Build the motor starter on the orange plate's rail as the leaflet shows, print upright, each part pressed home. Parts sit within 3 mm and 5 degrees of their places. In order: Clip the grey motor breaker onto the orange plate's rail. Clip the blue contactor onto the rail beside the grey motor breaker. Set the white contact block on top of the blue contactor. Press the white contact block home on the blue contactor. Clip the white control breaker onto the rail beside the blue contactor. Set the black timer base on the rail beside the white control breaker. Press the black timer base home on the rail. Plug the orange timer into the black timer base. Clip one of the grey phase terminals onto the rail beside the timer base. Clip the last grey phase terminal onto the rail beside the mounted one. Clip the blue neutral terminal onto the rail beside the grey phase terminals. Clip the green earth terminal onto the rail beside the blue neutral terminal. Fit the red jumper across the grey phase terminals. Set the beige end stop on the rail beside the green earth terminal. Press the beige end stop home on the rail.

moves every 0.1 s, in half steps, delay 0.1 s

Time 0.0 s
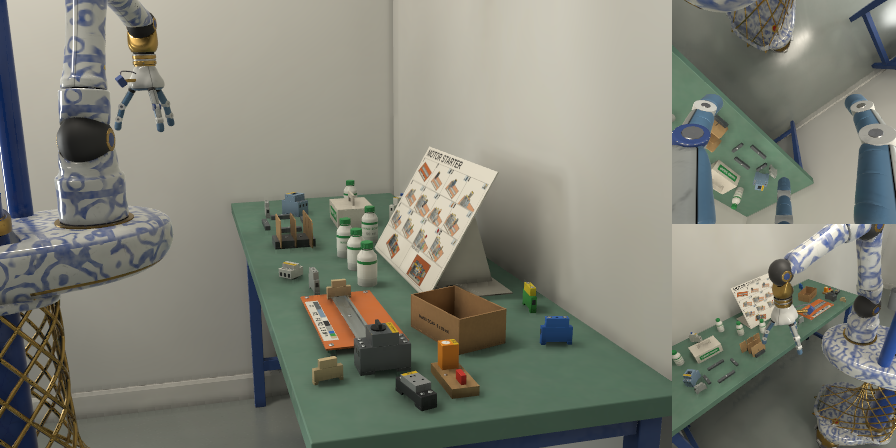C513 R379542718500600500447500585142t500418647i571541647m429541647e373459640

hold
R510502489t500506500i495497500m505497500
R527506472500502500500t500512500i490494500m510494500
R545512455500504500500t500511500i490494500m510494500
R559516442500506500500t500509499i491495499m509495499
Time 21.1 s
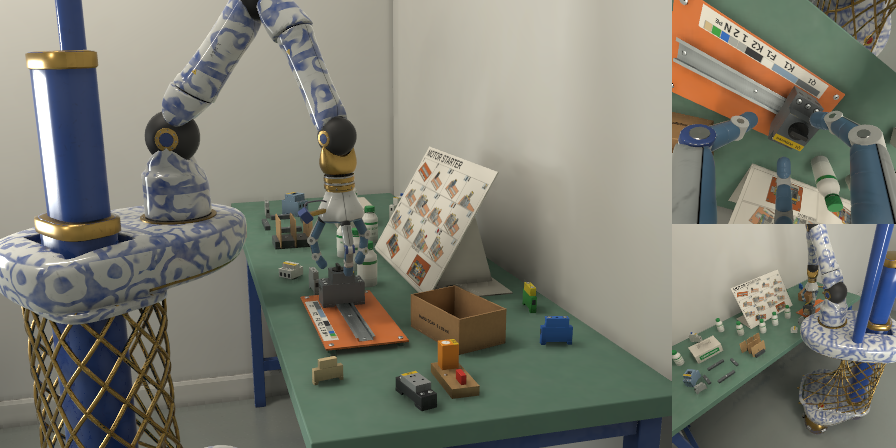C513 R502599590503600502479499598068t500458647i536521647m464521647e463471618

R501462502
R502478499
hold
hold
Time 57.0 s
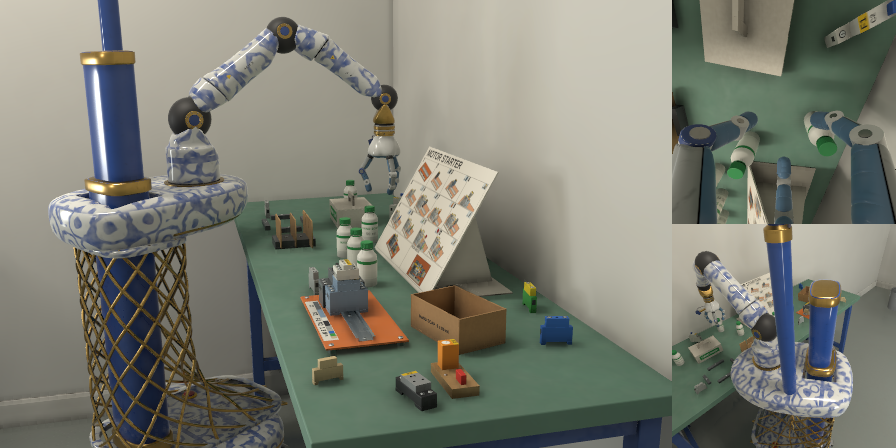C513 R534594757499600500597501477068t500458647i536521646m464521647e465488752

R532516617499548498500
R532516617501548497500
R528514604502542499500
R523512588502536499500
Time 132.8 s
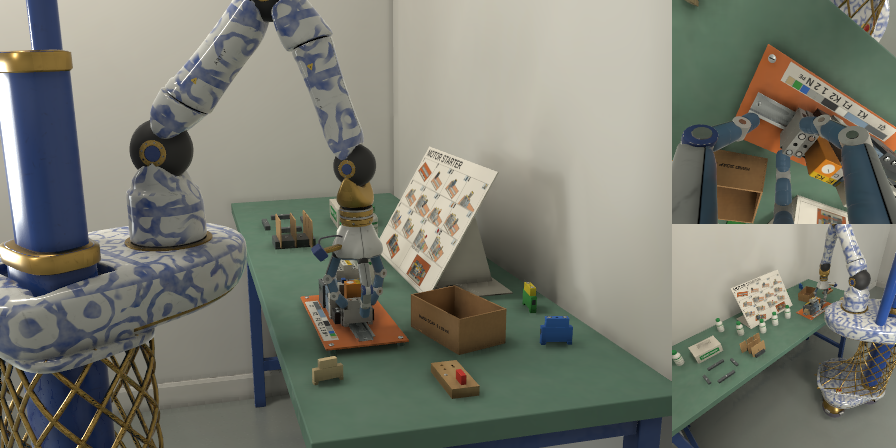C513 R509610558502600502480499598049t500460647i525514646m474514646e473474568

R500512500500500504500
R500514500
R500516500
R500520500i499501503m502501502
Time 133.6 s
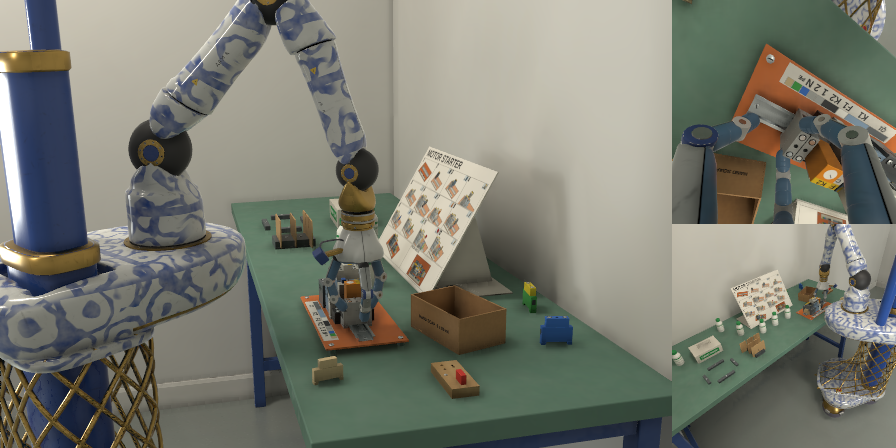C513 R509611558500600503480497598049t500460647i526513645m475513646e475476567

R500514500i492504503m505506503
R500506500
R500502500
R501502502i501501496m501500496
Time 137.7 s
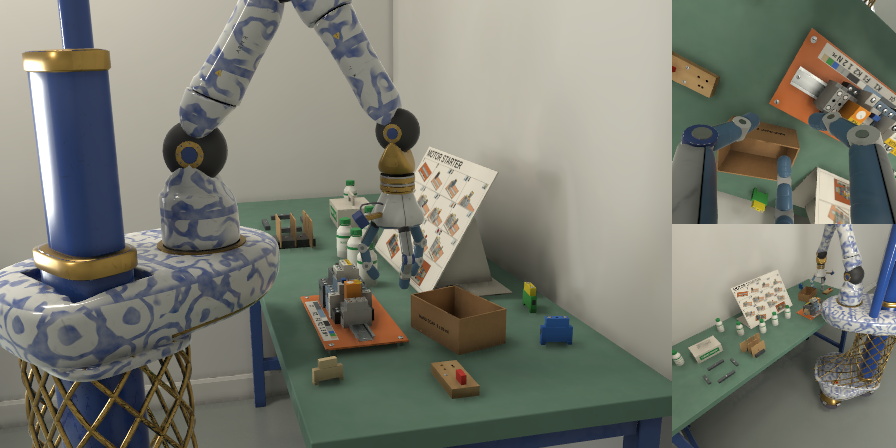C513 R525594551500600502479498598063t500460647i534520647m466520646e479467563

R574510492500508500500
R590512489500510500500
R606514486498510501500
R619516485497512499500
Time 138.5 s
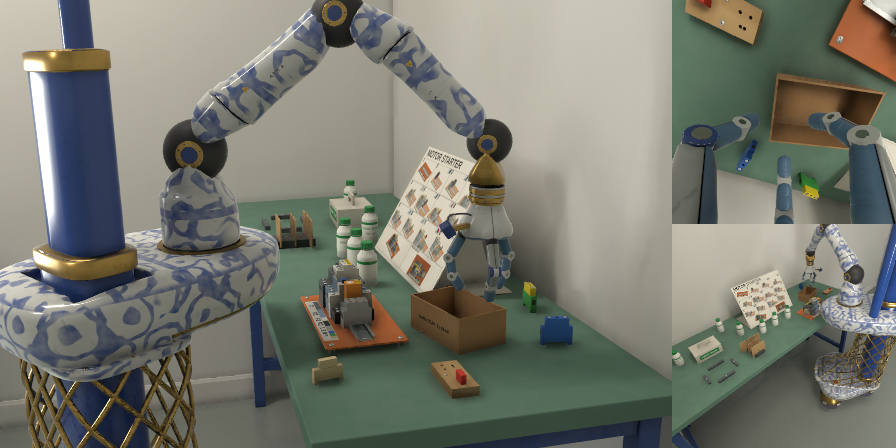C513 R566599546499600501492499600063t500460647i534520647m466520646e504488562

R611518483498512496500
R595520487498508496500
R570524489498506496500
R549524492501506497500
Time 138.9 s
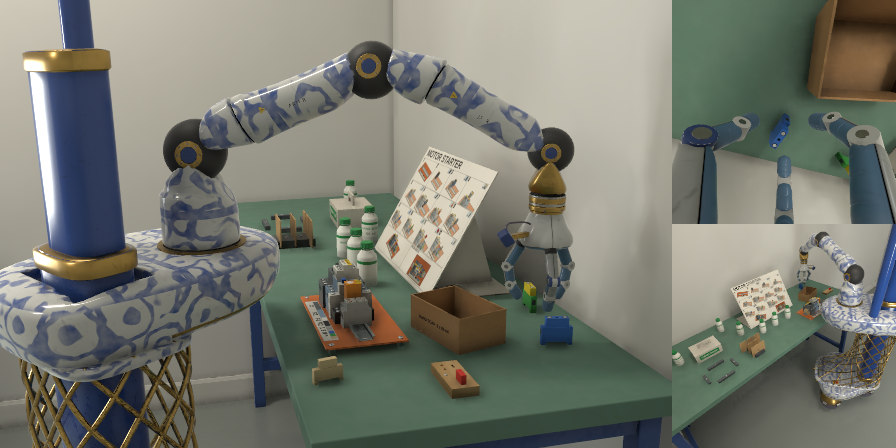C513 R589603543499600500500500600063t500460647i534520647m466520646e516510559

R527516496
hold
R500500500499500498500
hold
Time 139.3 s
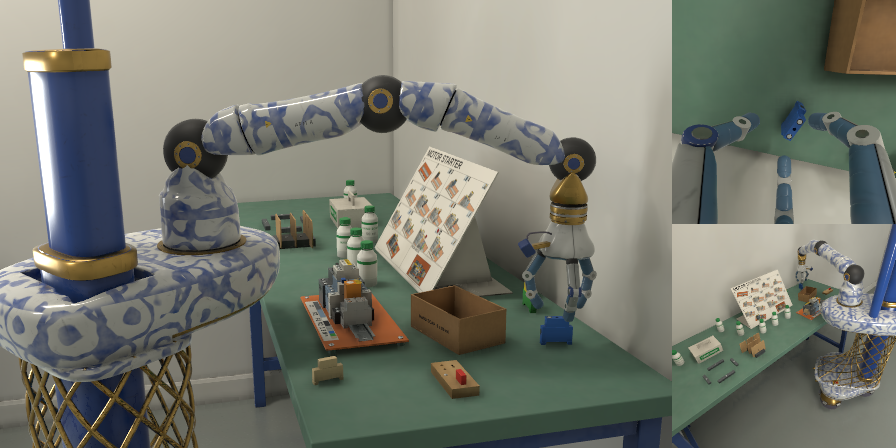C513 R596607542499600501503500600063t500460647i534520647m466520646e519521557

hold
R496518497499500498500
R494534496
R496534497
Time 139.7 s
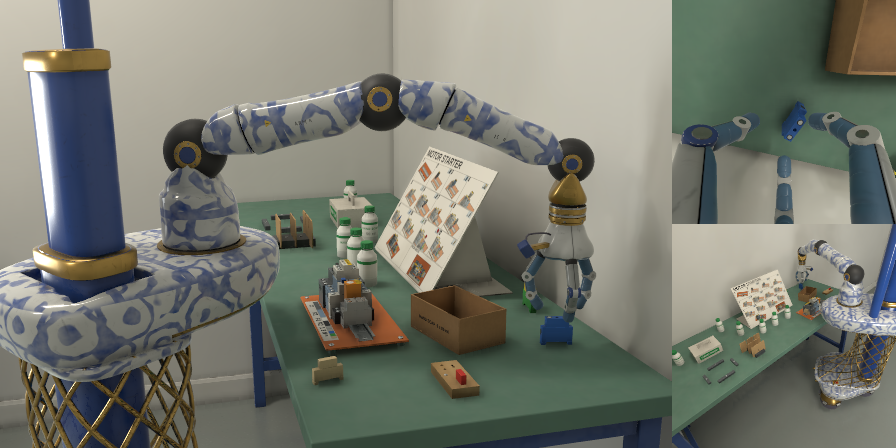C513 R595608542500600500503500600063t500460647i534520647m466520646e519521557

R497524499500502500500
R499512498
hold
hold
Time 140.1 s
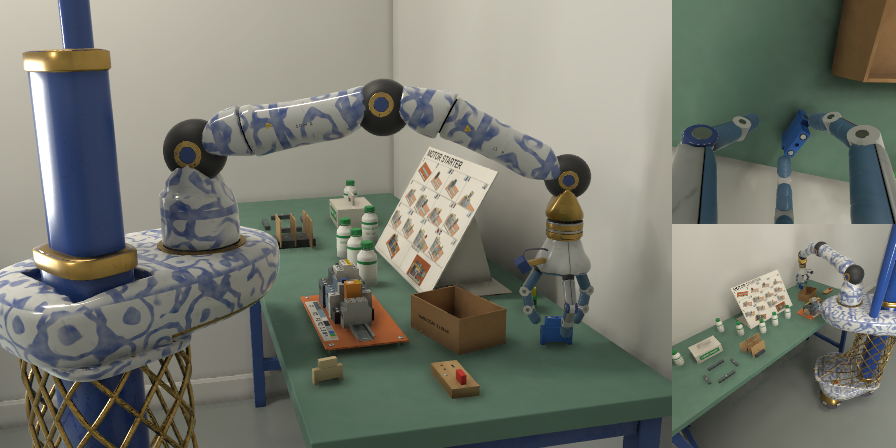C513 R595613541500600500504500600063t500460647i534520647m466520646e520523557

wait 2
Ri490494500m509494500
hold
Ri492495500m508495500
hold
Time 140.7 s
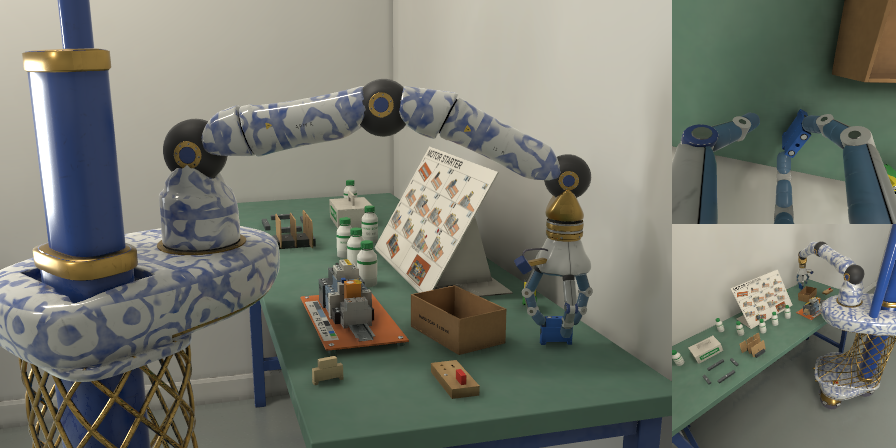C513 R595614541501600500504500600052t500460647i527516647m473516647e520523557

Ri496498500m505498500
Ri495498499m507498499
Ri493498498m509497499
Ri491498497m510498498
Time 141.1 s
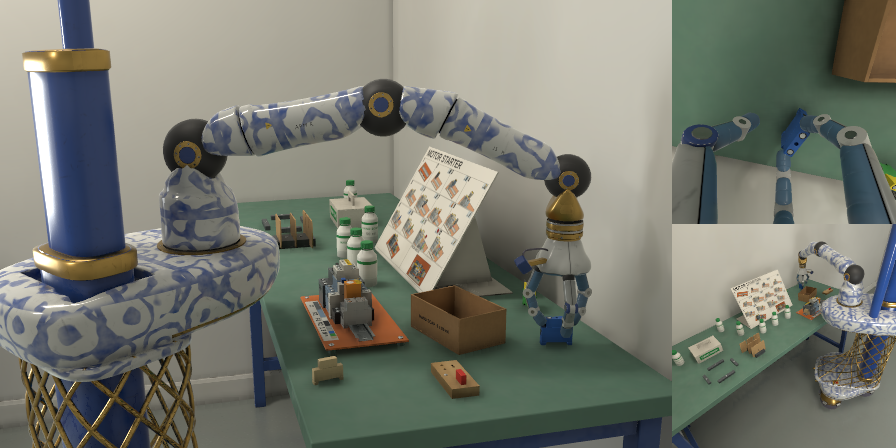C513 R595613541501600500504500600050t500460647i527514647m474514647e520523557

Ri490499496m510498497
Ri488499496m511499496
hold
hold
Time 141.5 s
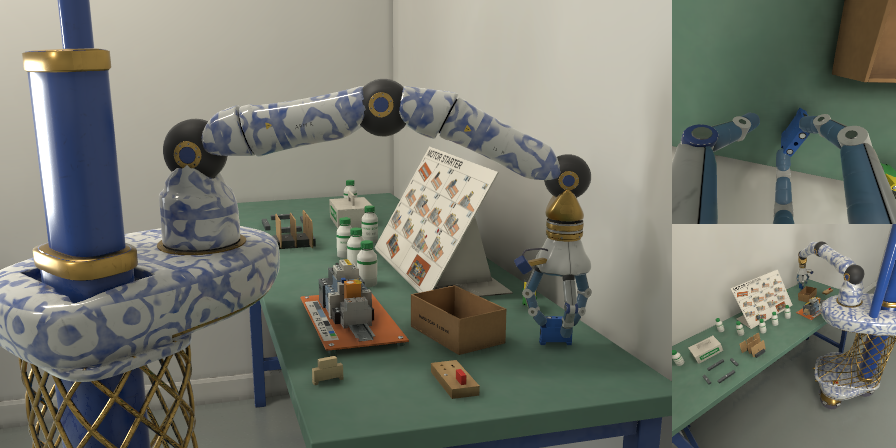C513 R595613541501600500504500600049t500460647i526514647m475513647e520523557

R498476501
R492450502
R477428502500498500500
R458420504498496501500e468406521
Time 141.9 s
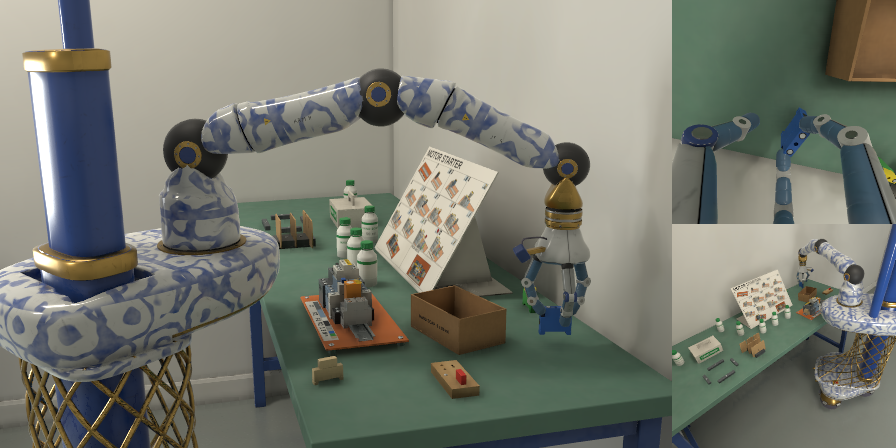C513 R594607541501600500504500600049t500460647i526514647m475514647e519519558

R430422506498492501500
R405434509498490501500
R383460508500490500500
R372484509501490502500
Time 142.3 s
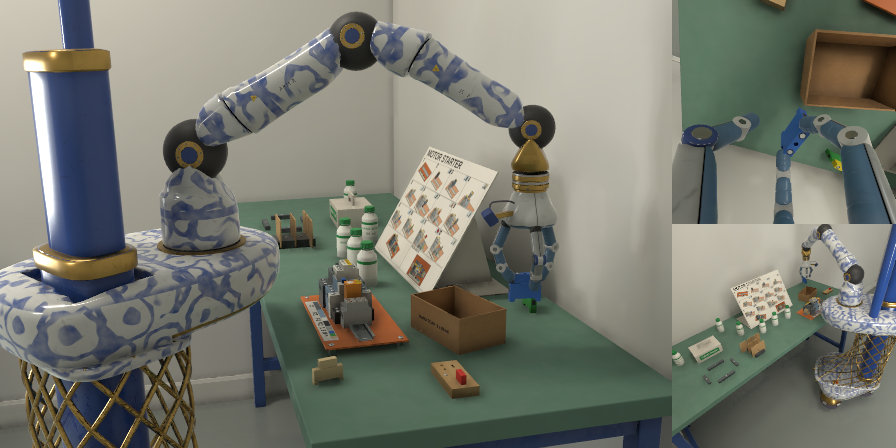C513 R581593542502600499499501600049t500460647i526514647m475514647e509495562

R370498510499488503500
R370500510499488503500
R370500510499488503500
R369504508499490503500
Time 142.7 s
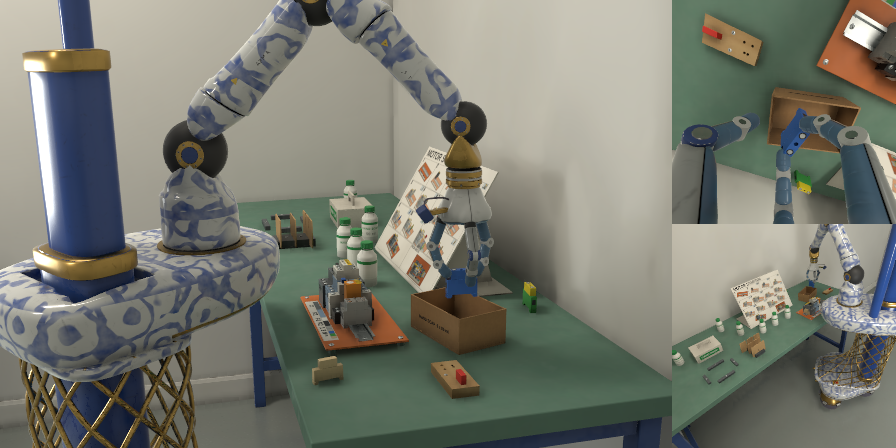C513 R554592544502600499491501600049t500460647i526514647m475514647e493477563

R372518509499490503500
R378532508499490503500
R395542507500490504500
R414544505500492504500
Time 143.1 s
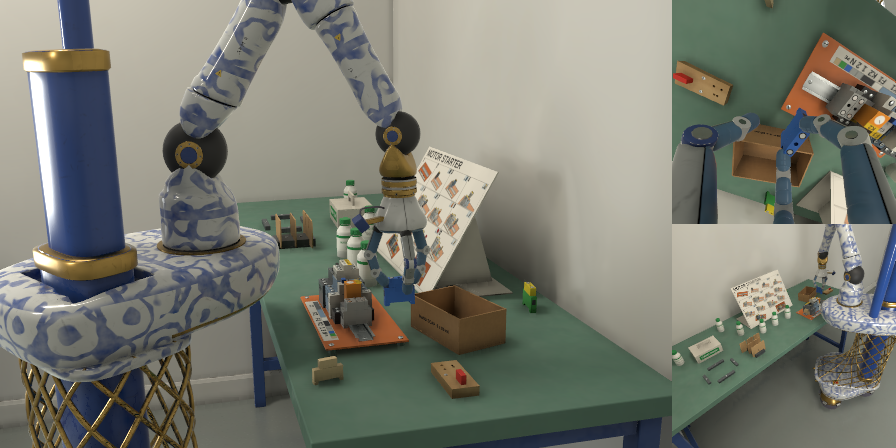C513 R527595546502600498484502599049t500460647i526514647m475514647e480467563

R435538504499494503500
R453528502
R474514501500498500500
R492504502
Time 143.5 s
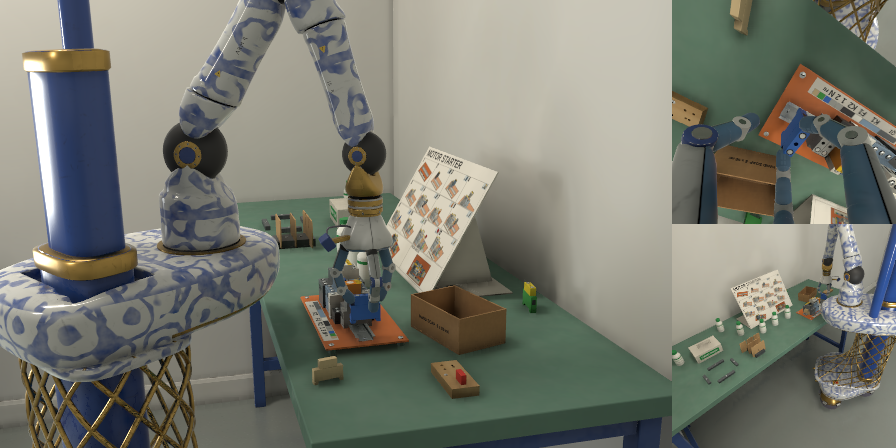C513 R511604547501600498479502598049t500460647i526514647m475514647e479467561

hold
hold
hold
R497506512503500501500
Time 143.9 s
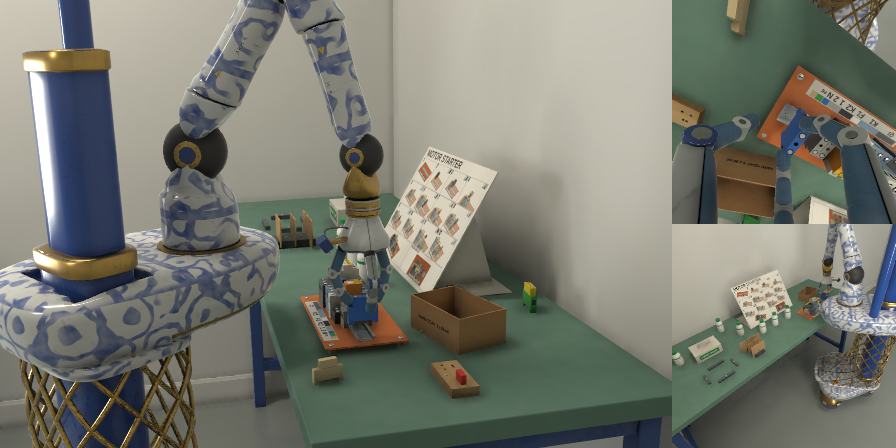C513 R511604547501600498479502598049t500460647i526514647m475514647e479467560

R494510525
R493514532503500501500
R493514532504500500500
R495514522
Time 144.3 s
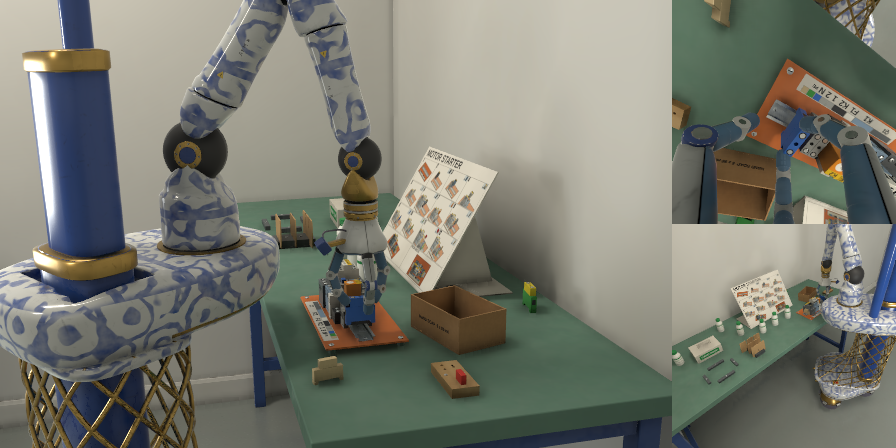C513 R510606552501600499479501598049t500460647i526514647m475514647e481468561

R497512512
R499510507
R501508502
R500506500
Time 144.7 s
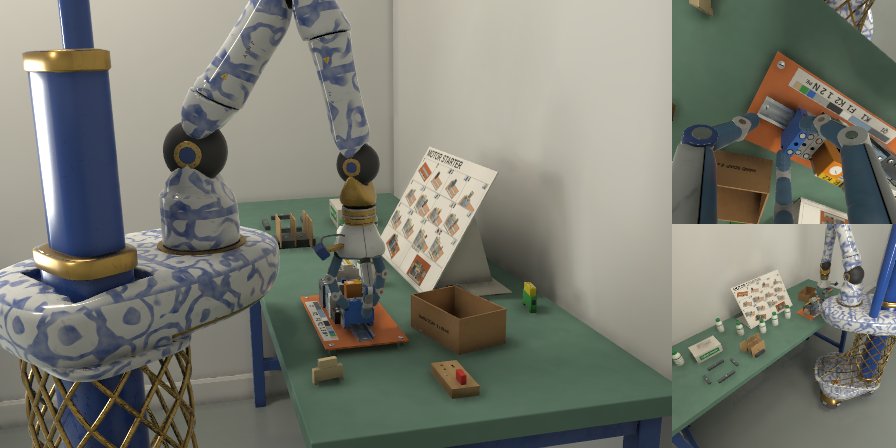C513 R509609555501600501479499598049t500460647i526514647m475514647e483469561

R500506500
R500510500500500504500
R502512499498500510500
R500514500
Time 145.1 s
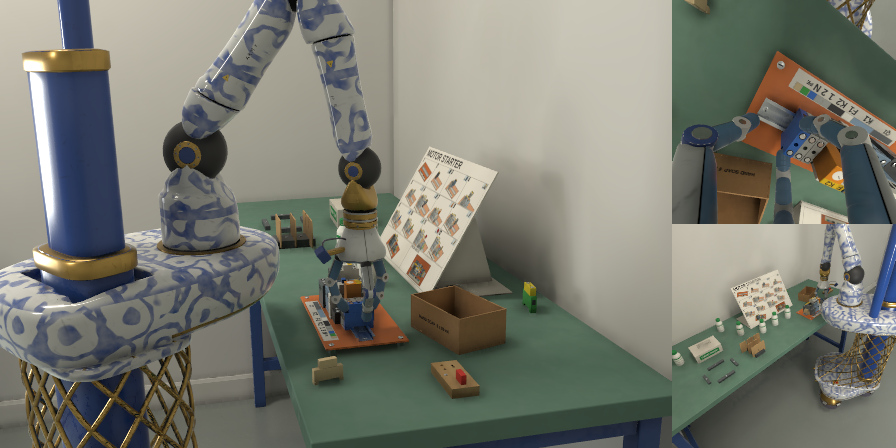C513 R509611555499600501479499598049t500460647i526514646m475513646e485471561

R500516500i499501501m501501501
R497518499i498502502m502503501
R499522498i496503502m502504503
Ri494503502m502504504
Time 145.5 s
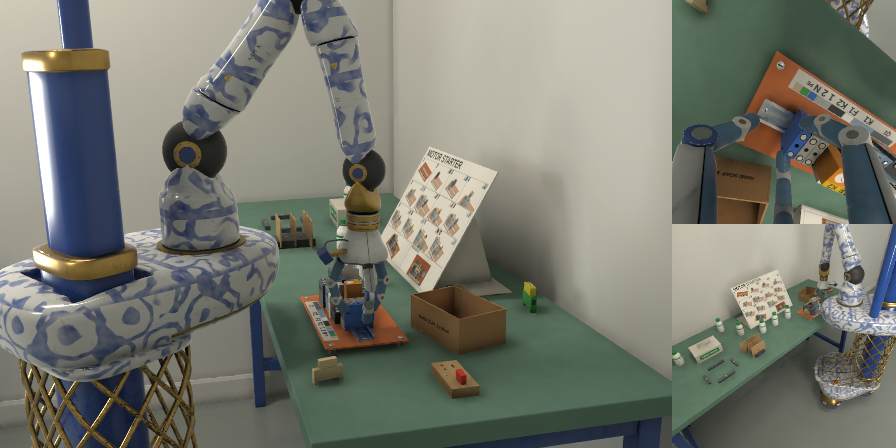C513 R510611555497600501479499598049t500460647i526514646m475513645e487472562

Ri493504502m502505505
R498516501i491504502m503505505
R498510501
R498504501
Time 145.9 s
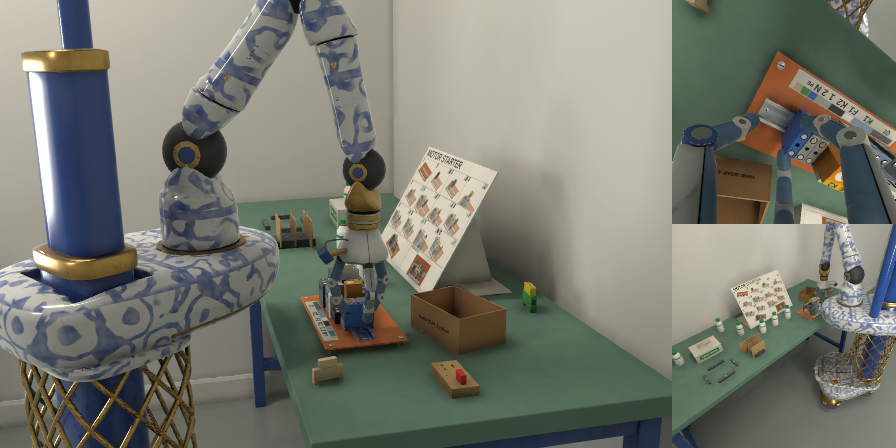C513 R510611555497600501479498598050t500460647i527514648m476514647e486472561

R499500503i497499497m499500498e503500521
R499500503i497497495m499499495
Ri499498495m496500495
Ri496499495m499500495
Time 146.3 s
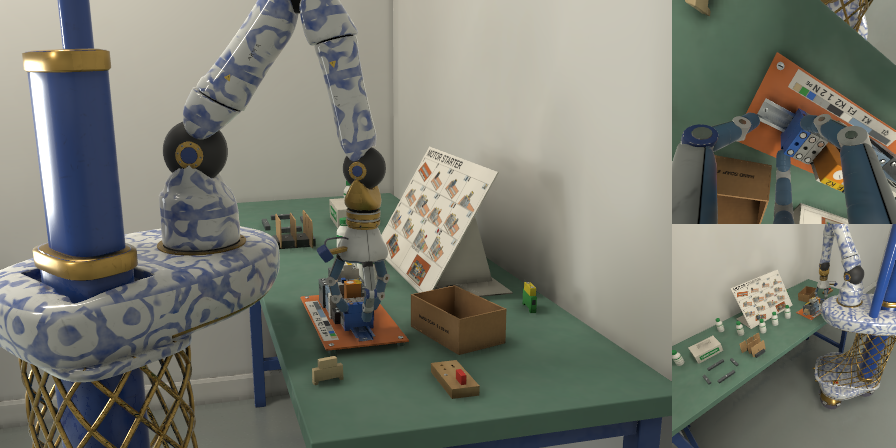C513 R510611555497600500479499598051t500460647i527514647m474514646e486471563

Ri493499495m502500497
Ri491499497m503500501
Ri489499500m503500504
Ri487499502m508498504
Ri486499503m511497503
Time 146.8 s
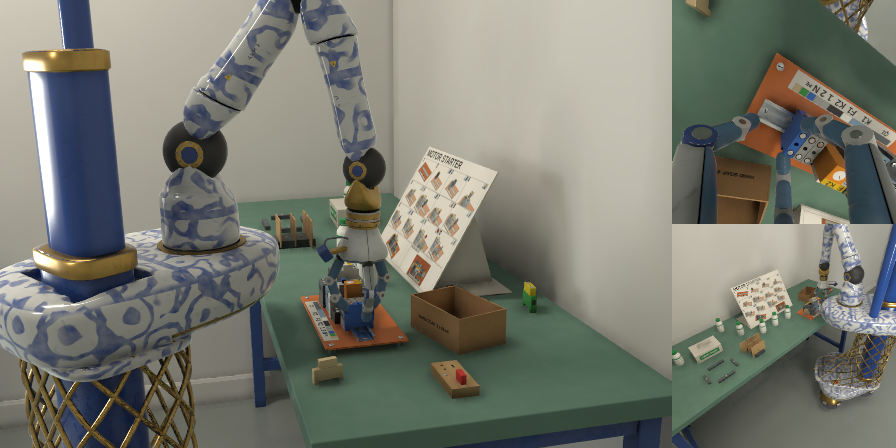C513 R509610555496600500479499598051t500460647i526514645m473515645e486471564

Ri490498501m509498502
Ri497500498m502500499
R500504500t500499500i500500496m498501497
Rt500498500i501501496
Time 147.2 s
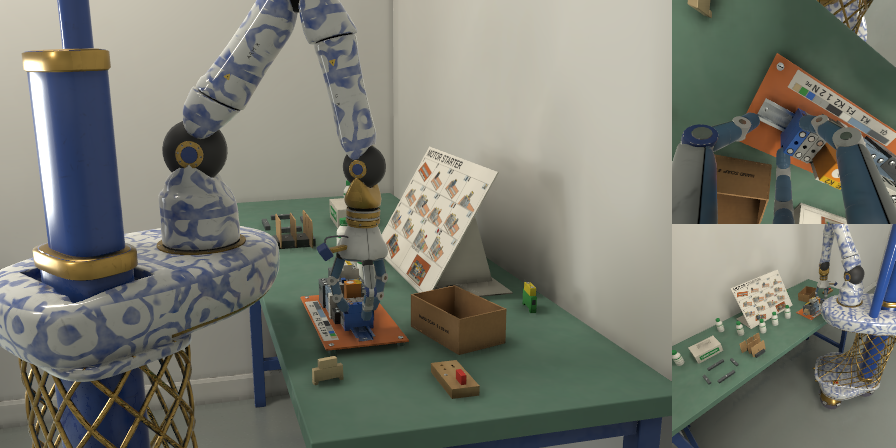C513 R509610555496600500479499598050t500460647i526514650m474514650e486471564

Rt500497500i501501498m497502498
Rt500499500
Rt500502500
Rt500503500i500501500
Rt500503500
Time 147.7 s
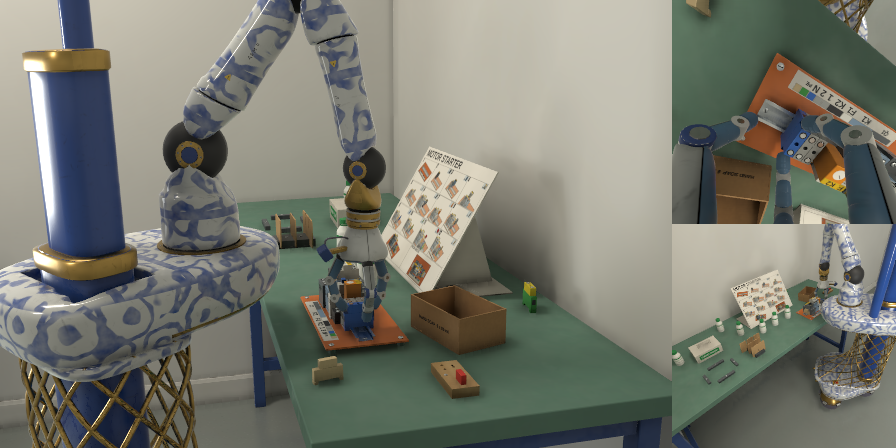C513 R509610555496600500479499598055t500459647i528515646m471516646e486471564

hold
R500496500
R500480500
R500466500
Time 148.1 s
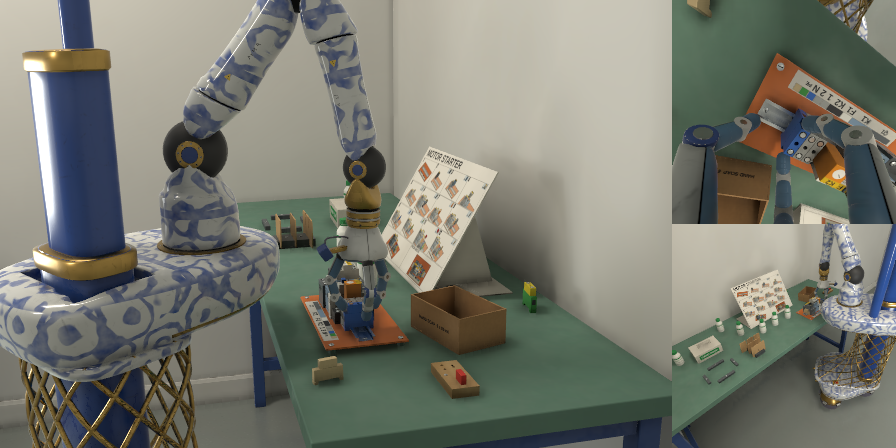C513 R509610555496600500479499598054t500461647i528516646m471516646e486471564

R500472500i502501500m499501500
Ri505503500m496503500
hold
hold
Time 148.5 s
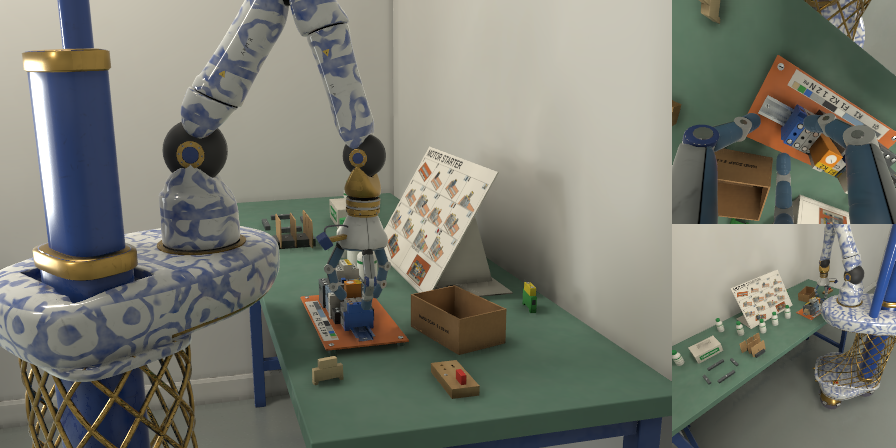C513 R510605555497600500479499598056t500461647i530517646m470517646e481468565

R505478502t500503500i498499501m503499500
R516458506500502500500t500509500i492496501m509495500
R541456516499504498500t500512500i490495500m510494500
R568468528499504498500t500512500i489494500m510494500
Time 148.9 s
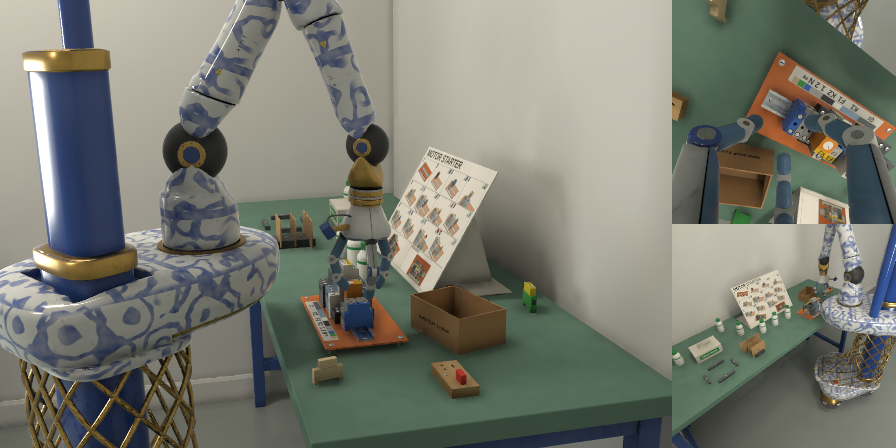C513 R512599556497600500480499598050t500467647i528516647m472516647e478466566

R595486538500504496500t500505498i494497498m505497498
R610502542500506496500t500519492i477486488m523487488
R615512544500506496500t500504500i497498500m503499500
R616516545501506493500t500500502m499501502
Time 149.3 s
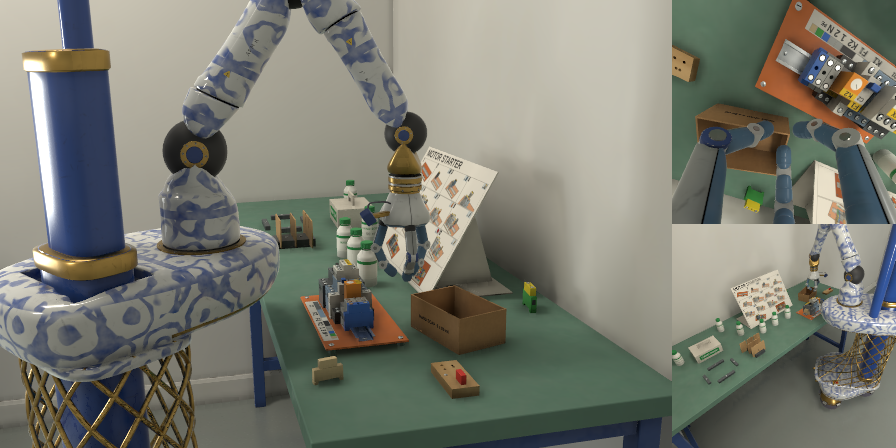C513 R533597564499600500484500599015t500483643i512507642m487507641e483469571

R616518545501508493500t500499501i499500501m501500501
R616518545501508493500t500518491i477487486m522487486
R616518545501506493500t500504499i495497498m504498499
R616518545501506493500t500494504i509505505m492505505e554568530
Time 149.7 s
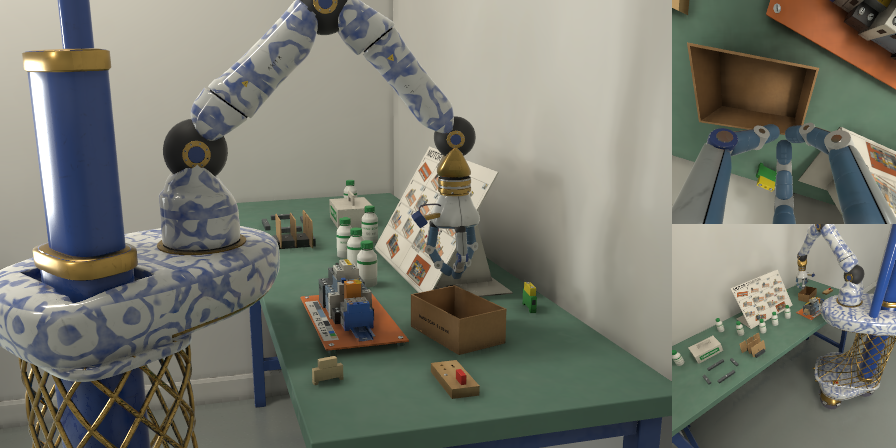C513 R554600572502600500488501599008t500485643i509505642m491506642e496480576

R615520544501506493500
R613522544501506493500m492505504
R604520538501506493500
R588518532501506493500t500499500
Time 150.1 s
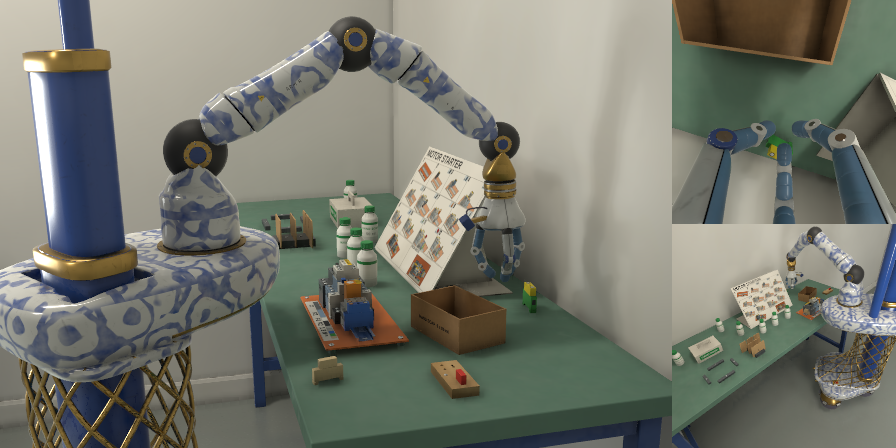C513 R581604583506600500493501600024t500480647i517510647m483510646e508496582

R568514523501504493500
R550510517
R528506507501502497500
R510502502501502497500
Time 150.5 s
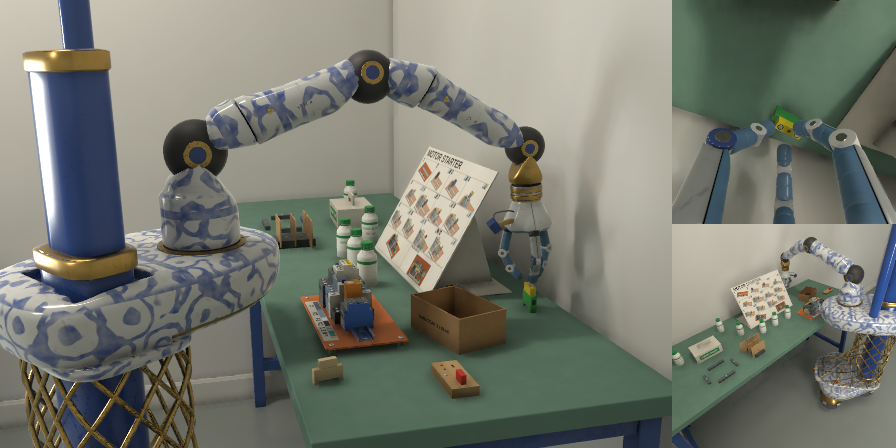C513 R594607588508600500495501600025t500479647i518510647m483510646e515511583

R502500499
hold
hold
Rt500491500m499500500
hold
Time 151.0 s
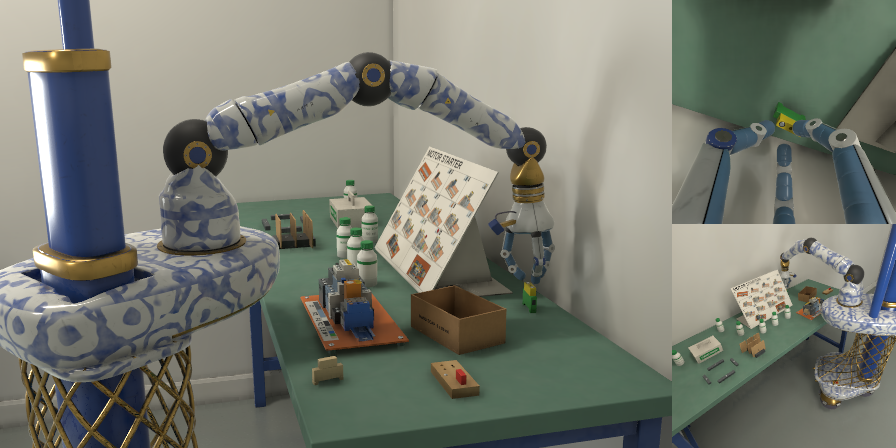C513 R595607588509600500496500600025t500479647i518510647m483510646e515512583

hold
hold
hold
hold
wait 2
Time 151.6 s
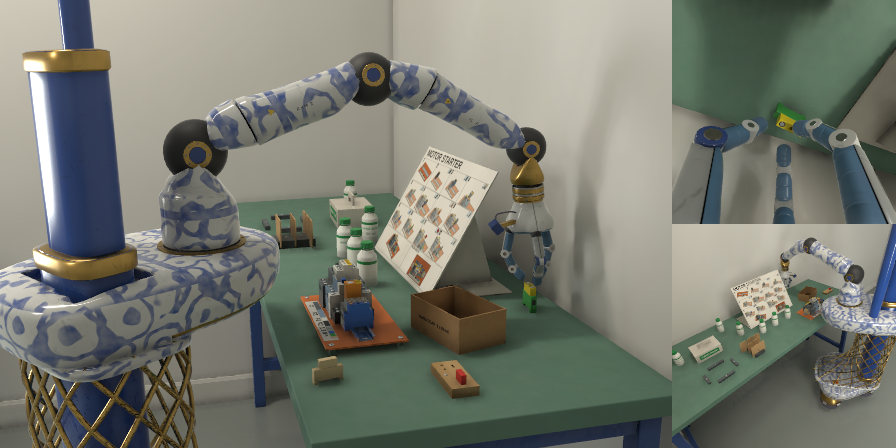C513 R595607588509600500496500600032t500470647i518510647m482510646e515512583

hold
R501510502
R501522502501500497500
R501532502
R500532500
R500526500
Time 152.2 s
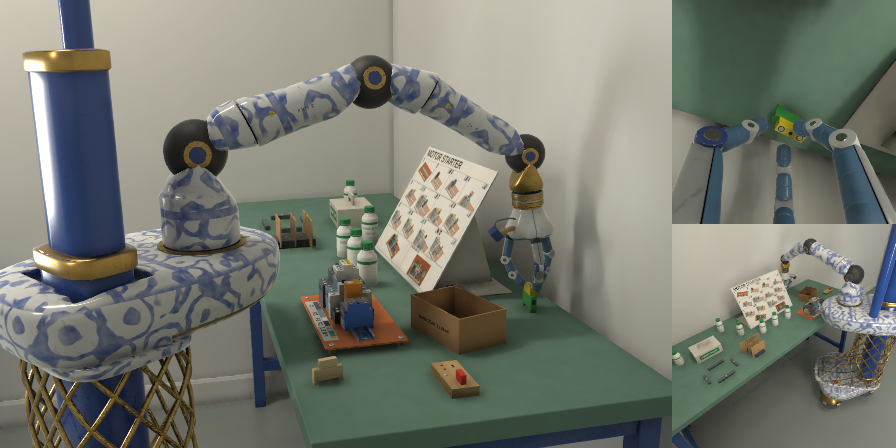C513 R595611588510599500496500600032t500470647i518510647m482510646e516514583

R500516500
hold
hold
hold
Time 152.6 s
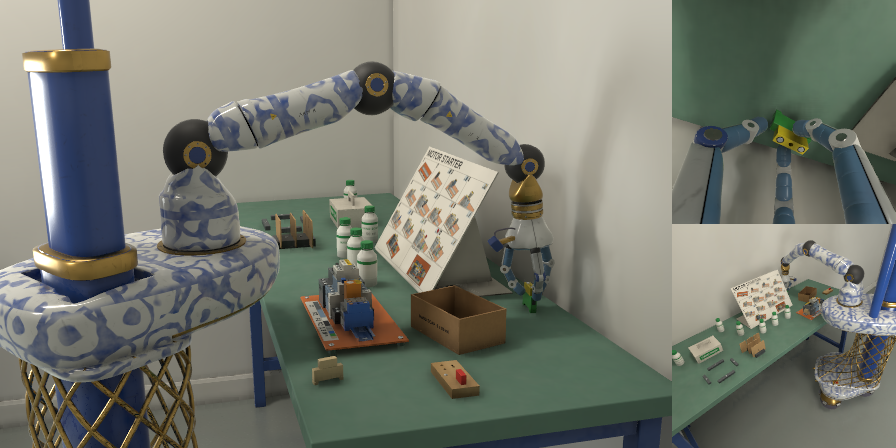C513 R595615588510599500496500600032t500470647i518510647m482510646e516516583

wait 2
Ri492496500m508496500
hold
Rm507496500
hold
Ri495497498m506497499
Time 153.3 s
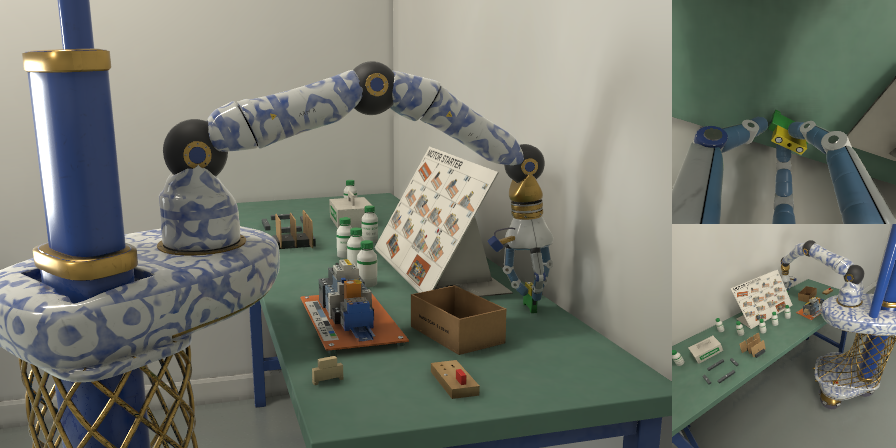C513 R595615588510599500496500600023t500470647i513507648m487507647e516516583

Ri493497497m508497498
Ri491496496m510497497
Ri489497495m511497496
Ri487498493m512498494
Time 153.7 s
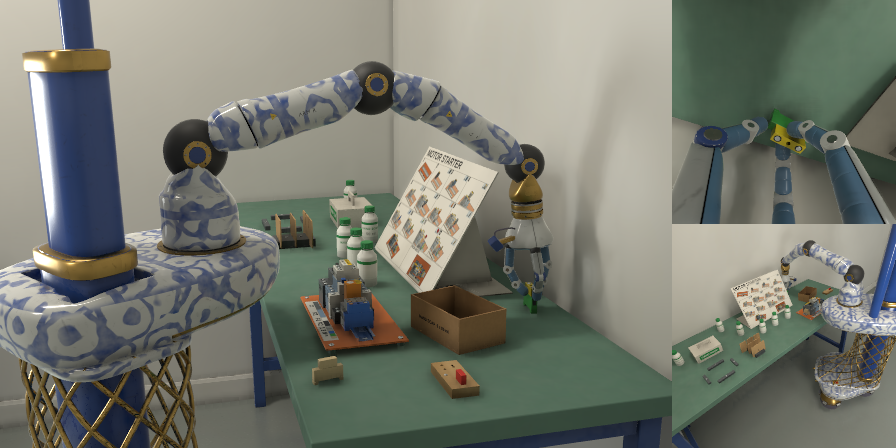C513 R595615588510599500496500600021t500470647i513505648m489505648e516516583

Ri485499492m512500493
hold
hold
R500484500
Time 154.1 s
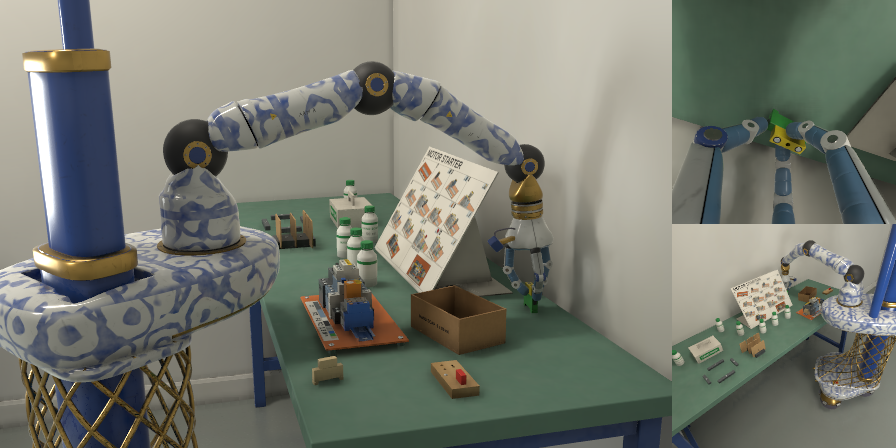C513 R595615588510599500496500600021t500470647i512505646m489505647e516516583

R496470502
R485464505499500507500
R472470506500500513500
R470486507500500513500
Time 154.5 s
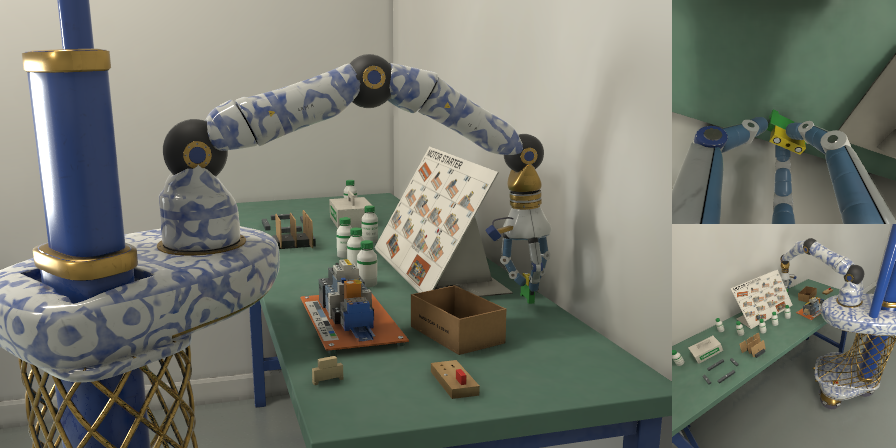C513 R593609589507600500496500600021t500470647i511505646m488505646e515513584

R474500506499500512500
R484504503
R494502501500500504500
hold
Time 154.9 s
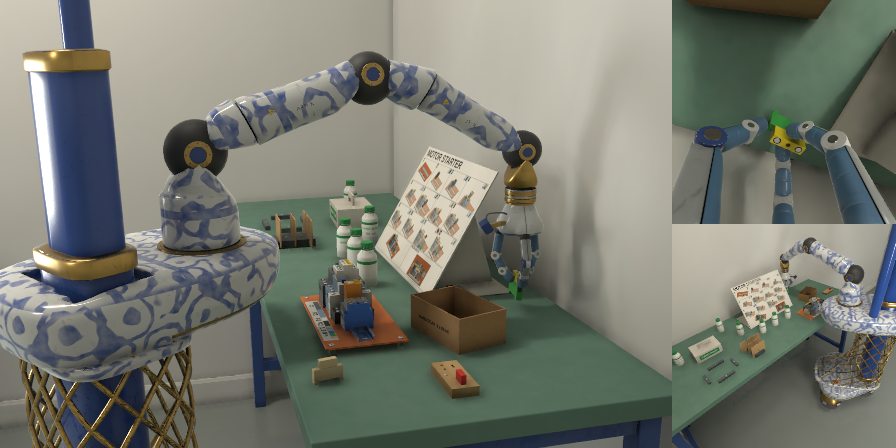C513 R588609590501600500496500600021t500470647i511505646m488505646e515511584

hold
hold
hold
R500518500501500488500
R499534498503500479500
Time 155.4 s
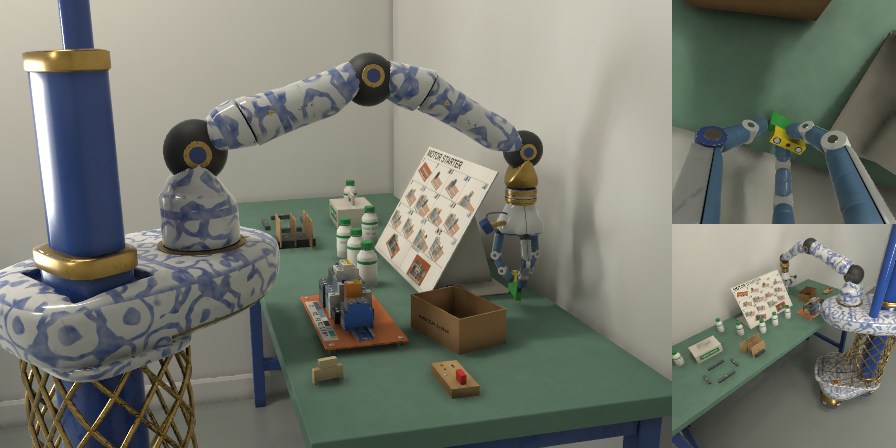C513 R588609589500600500496500600021t500470647i511505646m488505646e515512584

R497530499501500484500
R499516498
hold
hold
